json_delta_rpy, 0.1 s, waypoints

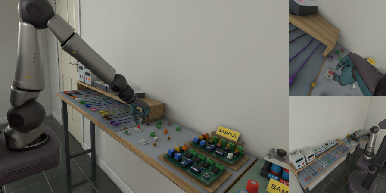R 497 -113 49, 8 0 -100, 99 -12 8, 5, tips 15 33 124, 15 61 126, 6 44 75, -10 40 66, -22 39 59. Base. Camera -24 -720 375, 65 72 -24, 75 -66 6

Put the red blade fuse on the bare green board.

{"arm": {"position": {"x": 0.3, "y": 3.9, "z": -7.9}, "rotation": {"roll": -0.2, "pitch": -0.2, "yaw": 0.8}, "thumb": {"thumb_x": 0.1, "thumb_y": 0.2, "thumb_z": 0.1}, "index": {"index_x": 0.4, "index_y": -0.2, "index_z": -0.6}, "middle": {"middle_x": 0.0, "middle_y": -0.1, "middle_z": 0.0}, "ring": {"ring_x": -0.2, "ring_y": -0.6, "ring_z": -0.3}, "little": {"little_x": 0.2, "little_y": 0.0, "little_z": -0.2}}, "base": {"forward": -0.1, "left": 0.2, "turn_left": 0.0}}
